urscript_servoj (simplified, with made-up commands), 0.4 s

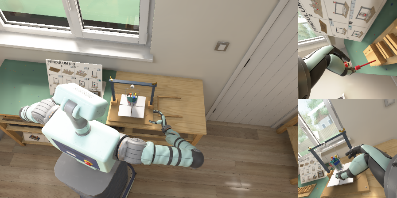R joints 37 75 -85 104 44 41 70, 380 -200 242, -1 97 -26, 99 4 10, 60, tips 13 3 105, 20 76 105, 5 75 105. L joints -4 49 -24 106 49 -146 111, 242 509 146, -59 51 -63, -65 -76 -1, 14, tips 13 -21 105, 13 -58 105, 5 -37 62. Torso joints 410. Base. Camera -264 -364 1486, 51 16 -84, 41 -91 7
right: servoj([0.6455, 1.3017, -1.4862, 1.8210, 0.7744, 0.7192, 1.2260])
right: rq_move(65)
right: set_thumb([0.013, 0.003, 0.105])
right: set_index([0.020, 0.076, 0.105])
right: set_middle([0.005, 0.075, 0.105])
left: servoj([-0.0638, 0.8578, -0.4121, 1.8568, 0.8552, -2.5532, 1.9401])
left: rq_move(212)
left: set_thumb([0.013, -0.021, 0.105])
left: set_index([0.013, -0.058, 0.105])
left: set_middle([0.005, -0.037, 0.062])
set_torso([0.410])
set_base([0.000, 0.000, 0.0000])

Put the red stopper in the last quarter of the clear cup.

right: set_middle([0.006, 0.075, 0.105])
left: servoj([-0.0924, 0.9027, -0.4503, 1.8331, 0.8153, -2.4385, 1.9405])
left: set_index([0.013, -0.057, 0.105])
